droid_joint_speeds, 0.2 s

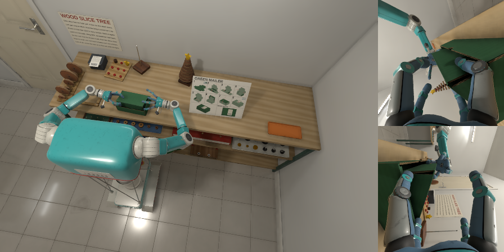R joints 27 38 -29 84 138 -59 -47, 472 -131 930, 9 99 4, 70 -10 71, 126, tips 0 -72 123, 73 0 123, 0 73 123, -73 0 123. L joints 37 37 -39 91 119 -57 -49, 443 52 924, -8 -96 -26, -37 27 -89, 67, tips 0 43 123, 37 0 123, 0 -37 123, -39 0 123. Torso joints 439. Base. Camera -318 -480 2176, 45 1 -90, 12 -99 5

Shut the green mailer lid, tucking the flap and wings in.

[0.00, 0.00, 0.00, 0.00, 0.00, 0.00, 0.00, 0.00, 0.000, 0.000, 0.000, 0.000, 0.000, 0.000, 0.000, 0.000, 0.000, 0.000, 0.000, 0.000, 0.05, 0.06, -0.13, 0.05, -0.01, 0.09, 0.62, 0.45, 0.000, 0.008, -0.004, 0.005, 0.000, -0.001, 0.000, -0.011, 0.002, 0.000, 0.000, 0.000, 0.000, 0.000, 0.000, 0.00]
